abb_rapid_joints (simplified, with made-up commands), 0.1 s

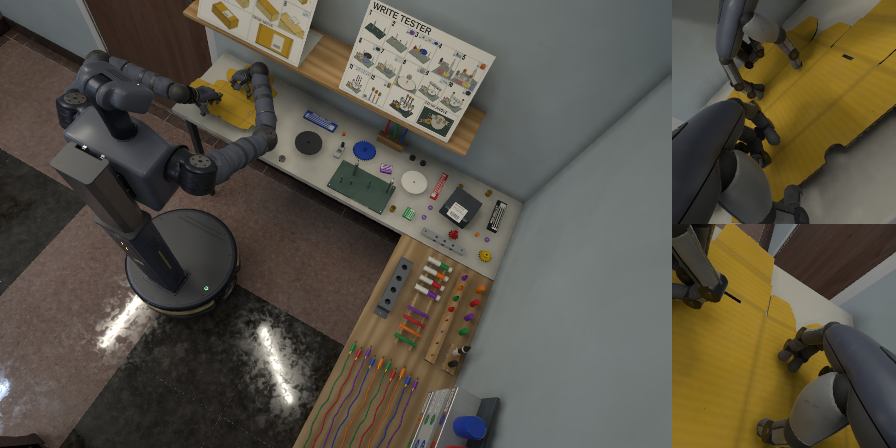R joints 64 13 -61 58 80 -65 -42, 637 -1 817, 1 0 -100, 27 96 0, 61, tips 15 10 124, 23 88 125, 7 83 125, -10 40 66, -21 39 59. L joints 67 35 -90 119 26 -77 78, 492 52 823, 10 -2 -99, -97 20 -10, 29, tips 17 -16 108, 16 -75 107, 6 -44 74, -10 -40 66, -22 -39 60. Torso joints 631. Base. Camera -424 -789 2324, 42 9 -90, 44 -89 12
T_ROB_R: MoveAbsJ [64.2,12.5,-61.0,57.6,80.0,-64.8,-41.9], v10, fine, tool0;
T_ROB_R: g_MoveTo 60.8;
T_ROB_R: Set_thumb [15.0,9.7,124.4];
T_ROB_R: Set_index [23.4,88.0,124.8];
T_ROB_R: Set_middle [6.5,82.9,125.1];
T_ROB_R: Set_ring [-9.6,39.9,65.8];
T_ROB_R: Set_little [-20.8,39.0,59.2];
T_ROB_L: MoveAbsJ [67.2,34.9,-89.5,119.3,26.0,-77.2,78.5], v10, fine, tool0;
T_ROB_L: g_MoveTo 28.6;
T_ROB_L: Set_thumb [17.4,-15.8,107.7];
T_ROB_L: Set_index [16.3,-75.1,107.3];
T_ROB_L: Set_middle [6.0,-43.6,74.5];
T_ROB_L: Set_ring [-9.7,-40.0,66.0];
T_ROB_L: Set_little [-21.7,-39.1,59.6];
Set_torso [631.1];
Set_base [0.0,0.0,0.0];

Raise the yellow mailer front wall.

T_ROB_R: MoveAbsJ [63.5,11.8,-61.3,55.3,80.2,-64.4,-43.3], v100, fine, tool0;
T_ROB_R: g_MoveTo 52.6;
T_ROB_R: Set_thumb [15.0,17.2,124.4];
T_ROB_R: Set_index [23.4,83.9,125.4];
T_ROB_R: Set_middle [6.5,80.4,125.1];
T_ROB_R: Set_ring [-9.7,40.4,64.7];
T_ROB_R: Set_little [-21.5,39.0,58.9];
T_ROB_L: MoveAbsJ [67.7,35.1,-88.7,119.9,25.4,-77.6,78.4], v150, fine, tool0;
T_ROB_L: g_MoveTo 23.6;
T_ROB_L: Set_thumb [16.7,-21.3,105.1];
T_ROB_L: Set_index [15.9,-75.2,107.3];
T_ROB_L: Set_middle [6.0,-43.6,73.9];
T_ROB_L: Set_ring [-9.7,-40.0,65.2];
T_ROB_L: Set_little [-21.4,-39.1,58.9];
Set_torso [630.3];
